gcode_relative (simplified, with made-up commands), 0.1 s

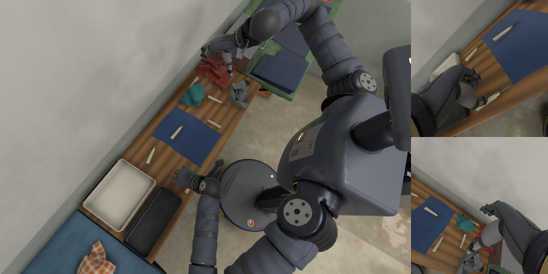R 498 -104 364, 0 0 -100, 100 0 0, 96, tips 15 -12 123, 21 106 124, 4 106 125, -13 107 122, -28 104 102. L 404 238 53, 0 0 -100, -100 3 0, 35, tips 15 -22 125, 21 -72 126, 4 -72 125, -12 -73 121, -28 -75 109. Base. Camera 311 347 876, 14 -35 -92, -85 -52 7

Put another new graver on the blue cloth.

T2 G91 G1 X-4.6 Y4.5 Z-4.6 A0.0 B0.0 C0.0 S35.5
